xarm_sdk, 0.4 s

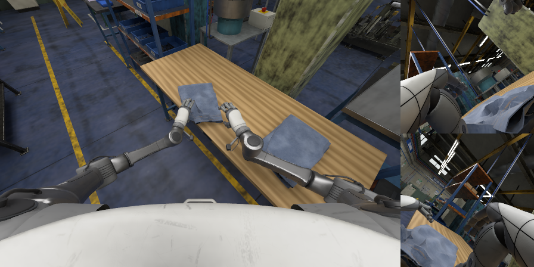R 581 -121 151, 70 26 -67, 63 23 74, 64, tips 12 11 134, 25 91 136, 6 91 136, -11 91 132. L 687 59 70, 78 -22 -59, -57 16 -81, 104, tips 9 11 133, 25 -112 135, 6 -113 135, -12 -113 132. Base. Head 0 57. Camera 124 -1 694, 54 0 -84, 0 -100 0
right.set_servo_cartesian([581.2, -120.8, 151.1, 132.1, -0.2, 110.0])
right.set_gripper_position(521)
right.move_thumb(12.0, 10.9, 134.4)
right.move_index(24.8, 90.8, 135.6)
right.move_middle(6.4, 90.6, 135.6)
right.move_ring(-11.2, 91.2, 131.5)
left.set_servo_cartesian([687.4, 58.8, 69.8, -126.1, -0.1, -105.8])
left.set_gripper_position(850)
left.move_thumb(8.7, 10.6, 132.7)
left.move_index(24.9, -112.3, 134.7)
left.move_middle(6.3, -112.6, 134.9)
left.move_ring(-11.6, -113.1, 131.7)
base.move(0.0, 0.0, 0.0)
head.move(0.0, 57.3)

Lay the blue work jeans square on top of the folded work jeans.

right.set_servo_cartesian([581.1, -120.6, 151.2, 132.1, -0.1, 110.0])
right.move_thumb(12.3, 10.8, 134.4)
right.move_index(24.8, 90.1, 135.5)
right.move_middle(6.4, 89.9, 135.7)
right.move_ring(-11.2, 91.7, 130.8)
left.set_servo_cartesian([685.6, 59.6, 67.2, -125.7, 0.1, -105.8])
left.set_gripper_position(819)
left.move_thumb(9.3, 4.6, 133.6)
left.move_index(24.9, -108.3, 134.7)
left.move_middle(6.3, -109.1, 134.9)
left.move_ring(-11.6, -110.6, 131.7)
base.move(0.0, -0.1, 0.0)
head.move(0.0, 57.2)
